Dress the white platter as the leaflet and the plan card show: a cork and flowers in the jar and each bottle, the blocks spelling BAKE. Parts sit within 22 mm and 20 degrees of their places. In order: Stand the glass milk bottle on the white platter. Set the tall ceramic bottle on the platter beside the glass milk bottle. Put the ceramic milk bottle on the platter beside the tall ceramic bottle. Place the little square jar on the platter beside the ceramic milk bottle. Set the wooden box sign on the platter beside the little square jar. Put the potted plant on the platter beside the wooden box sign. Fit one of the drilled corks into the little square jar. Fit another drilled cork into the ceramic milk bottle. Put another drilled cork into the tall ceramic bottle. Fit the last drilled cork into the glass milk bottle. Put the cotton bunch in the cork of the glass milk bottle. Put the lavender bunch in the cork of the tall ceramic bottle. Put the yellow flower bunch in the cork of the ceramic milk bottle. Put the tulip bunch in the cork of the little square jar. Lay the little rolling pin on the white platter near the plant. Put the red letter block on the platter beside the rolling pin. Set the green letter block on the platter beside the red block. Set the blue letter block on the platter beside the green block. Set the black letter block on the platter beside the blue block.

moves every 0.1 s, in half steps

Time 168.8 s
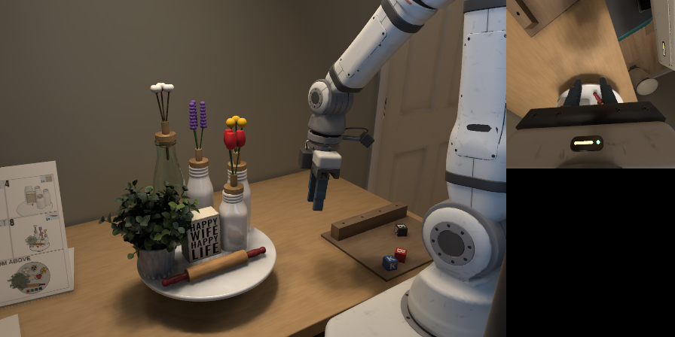C521 R537594441493600497509498400034e579474385

R600516555495526474500
R599524551493526475500
R597534548493526475500
R594542542491526476500
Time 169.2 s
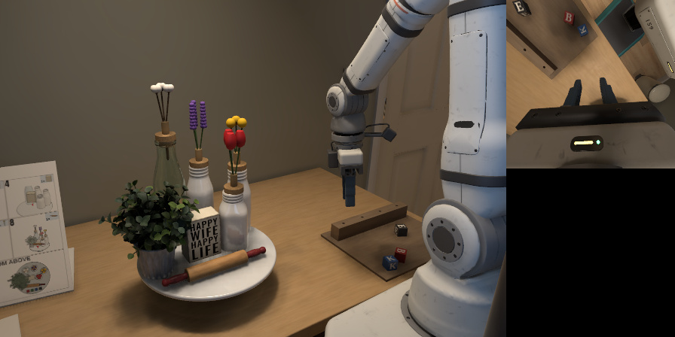C521 R558599452510599492489493401034e577476396

R589548536491528476500
R585554531489528476500
R581560527487526477500
R577566519487526477500
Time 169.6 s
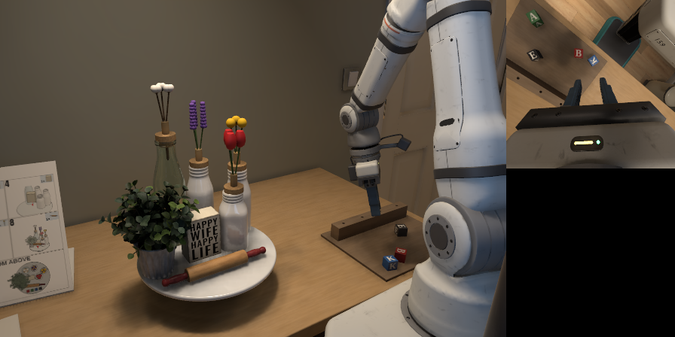C521 R577610459524595480468489406034e576481415

R569572512487526477500
R562574505486526480500
R546564499488522484500
R528550494492514488500
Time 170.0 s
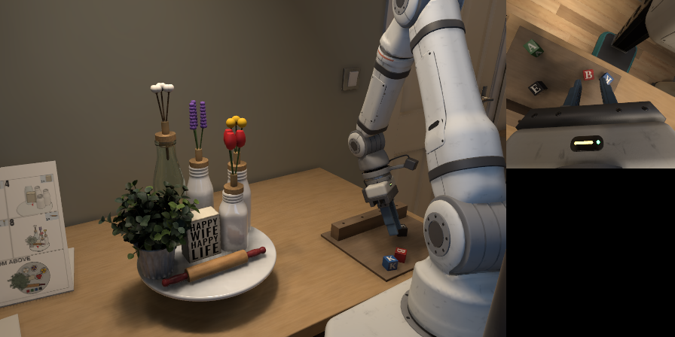C521 R590625461532589466449486415034e577492435

R512528492
R503508497499502498500
R500500500
hold
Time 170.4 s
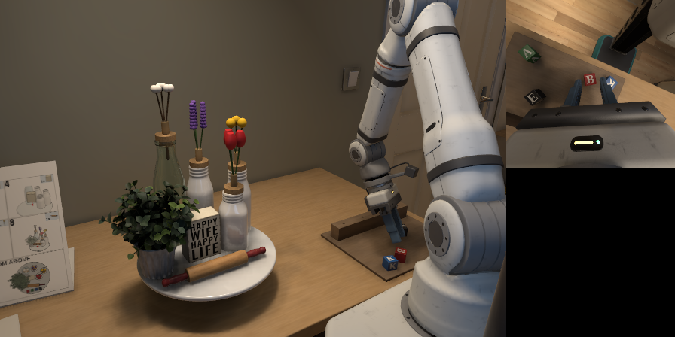C521 R591628460533587464446486417034e577495439

hold
hold
R503516497500498500500
R506532495500496500500
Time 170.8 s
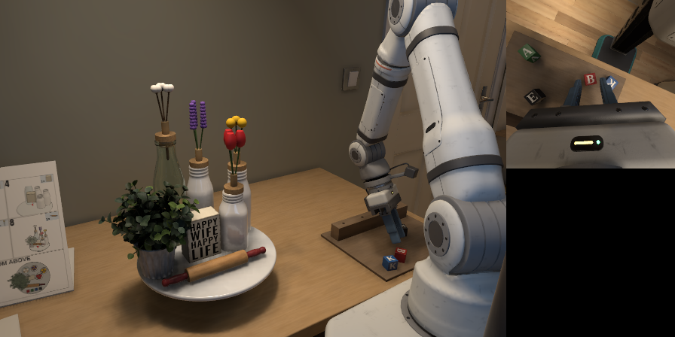C521 R591629460534587464447486416034e577496440

R507540492
R509538491
R507532490
R506522493
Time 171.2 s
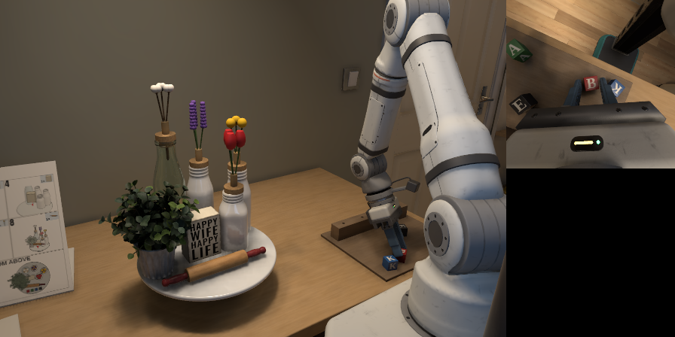C521 R593638458534587464448486416034e577500445

R503510497
hold
R500500500
hold
R500500500500498500482
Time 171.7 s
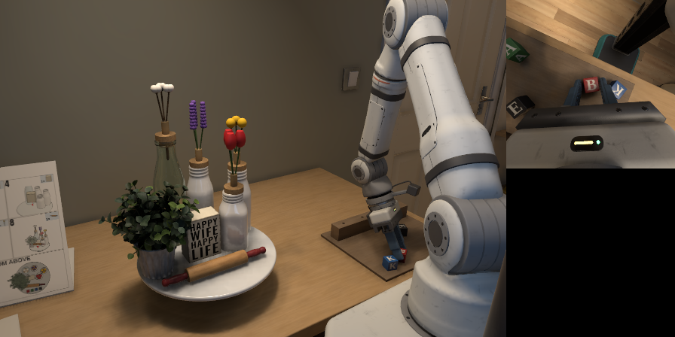C521 R593639458534587464448486416034e577501446

hold
hold
hold
R500496500
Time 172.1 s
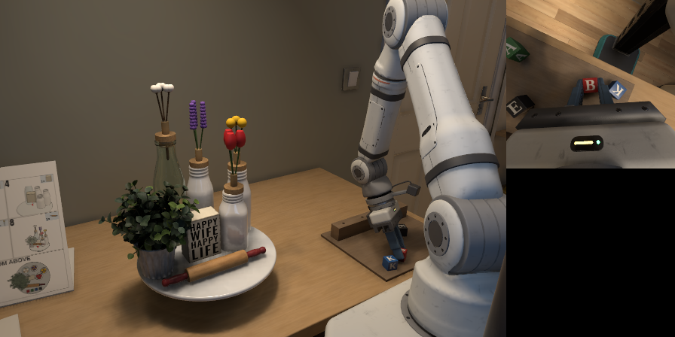C521 R593639458534587465449486415025e577501446

R500480500
R499460498500498500500
R489442496502484499500
R473436495502468499500
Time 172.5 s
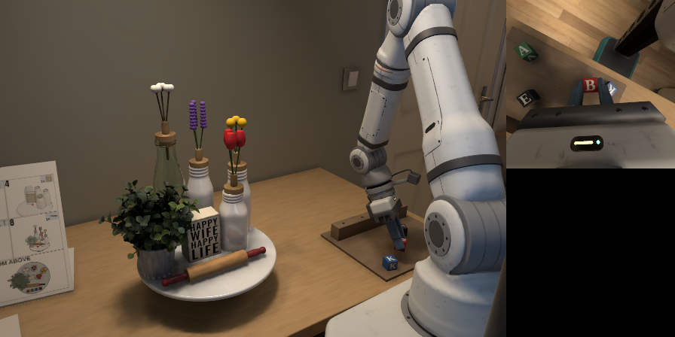C521 R592630458537587469456487411025e577496440

R449436486502454499500
R429440480502444499500
R416446475502442499500
R410454471502442499500
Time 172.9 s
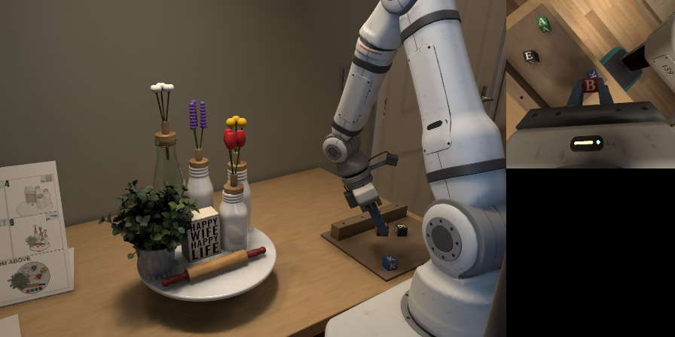C521 R576617453547587488495489401025e567486422

R409460469502442499500
R407464466503442501500
R406466464503442501500
R405466462501442502500
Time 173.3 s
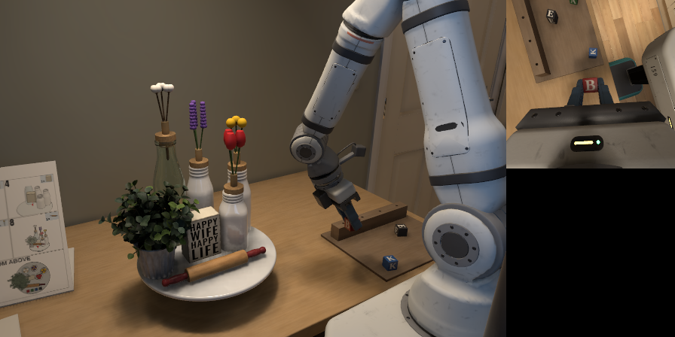C521 R556609446548587511537491408025e561480405

R405466460501442502500
R405468456502444504500
R406470453502442504500
R406470453502442504500
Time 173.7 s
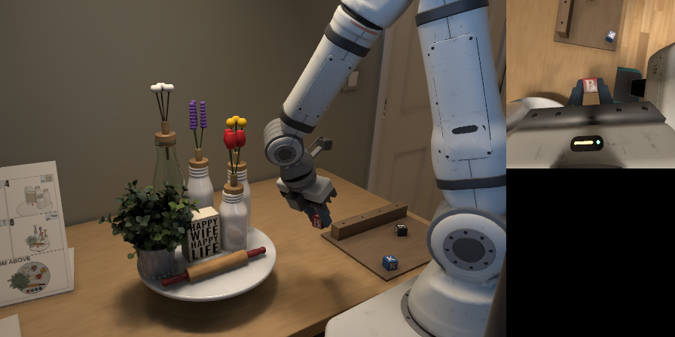C521 R536602436537587532573493432025e562477391

R404472450500442504500
R403474448499442503500
R404480445499442503500
R402484442500442504500
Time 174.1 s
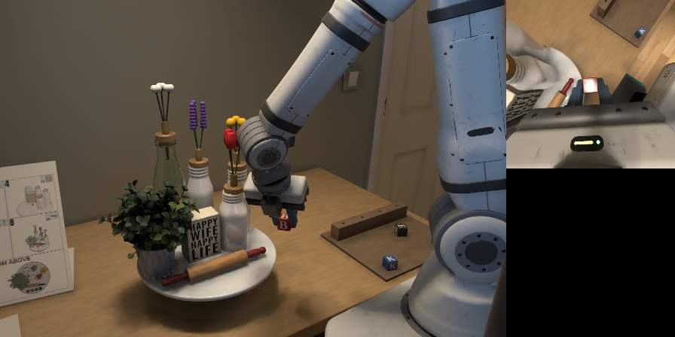C521 R515597424519587544595495469025e563476384

R400492441500442504500
R400500441500442504500
R399514443497440503500
R401528447497440503500
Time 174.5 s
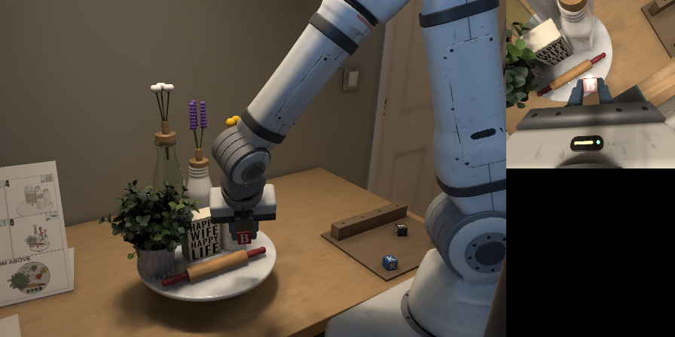C521 R494598412497588548599497512025e559477380

R406546453497442503500
R414558461497444503500
R437560474497454503500
R465552485497468503500
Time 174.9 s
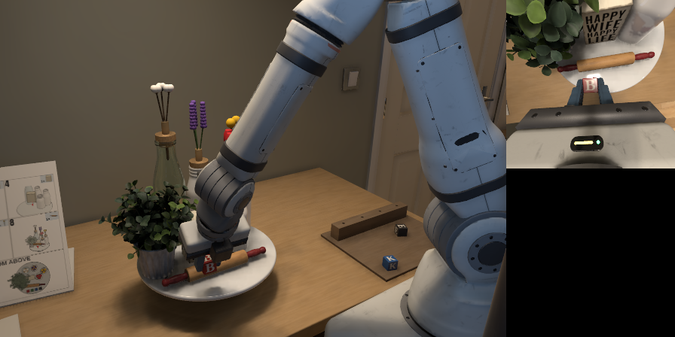C521 R479609405478588542588499547025e546481378

R487532495497484503500
R497512499498494501500
hold
hold
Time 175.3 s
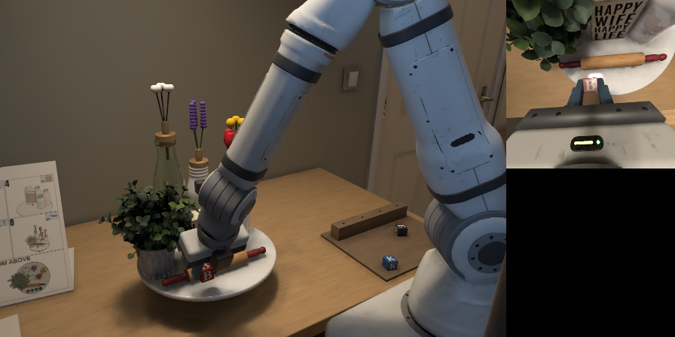C521 R478612404476588541586500552025e542483379

R498514501
R500526500
R500530500
R502528499
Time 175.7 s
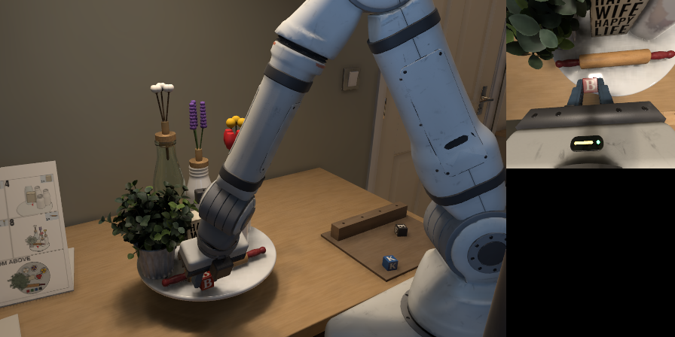C521 R478617404476588541586500551025e538485379

R502522499
R500518500
hold
R500502500
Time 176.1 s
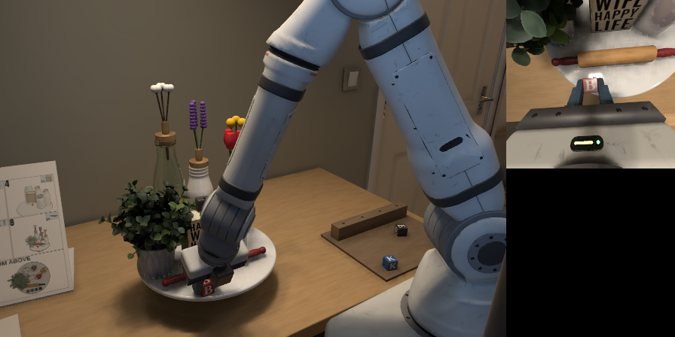C521 R478620404476588541586500551025e535486379

hold
hold
R500500500500500500510
R500500500500500500506
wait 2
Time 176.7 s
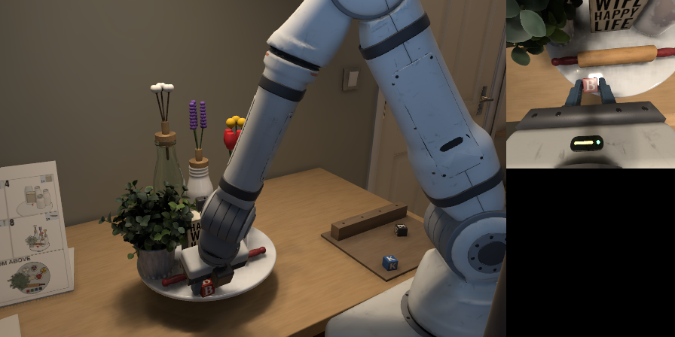C521 R478620404476588541586500551031e535486379

R499496498
R504476494
R510452489500504500511
R522432490500520500500
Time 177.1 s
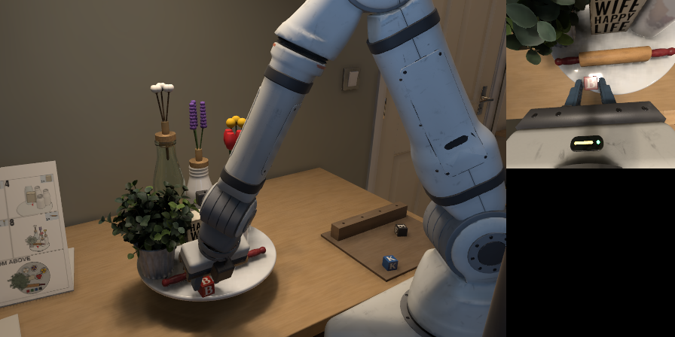C521 R479615403476588541586500550031e540484378

R534422497500536500500
R556422512497550499500
R576426527497558497500
R589436540497560497500
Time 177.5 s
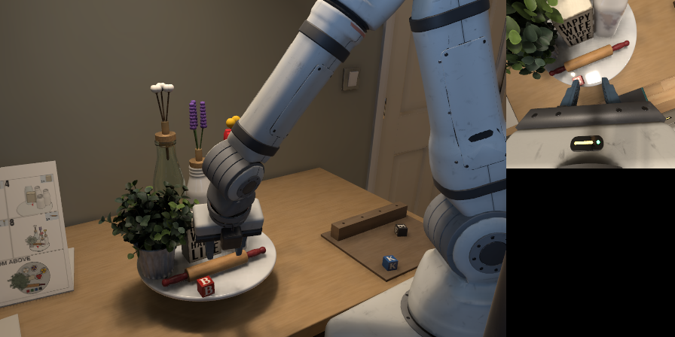C521 R490599405491589545598500519042e557477378

R592446548496560500500
R596456550496562500500
R600462551497562499500
R602466550497562499500
